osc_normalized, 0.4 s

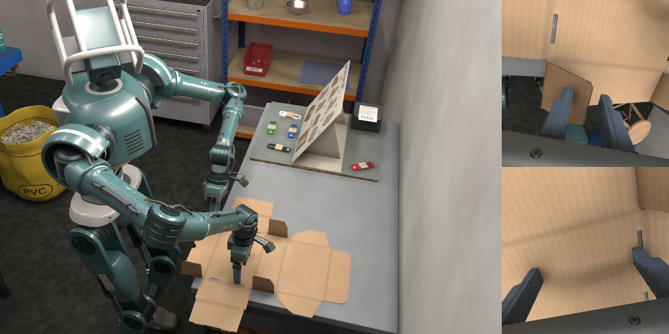R 467 -133 15, -1 0 -100, -2 -100 0, 102. L 337 -3 62, 0 -42 -91, 0 -91 42, 29. Base. Camera 673 -1051 1174, -16 76 -63, 97 23 3

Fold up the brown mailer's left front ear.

[0.000, 0.000, 0.000, 0.000, 0.000, 0.000, -0.89, 0.008, -0.100, -0.193, -0.003, 0.007, 0.001, 0.59, 0.000, 0.000, 0.000]
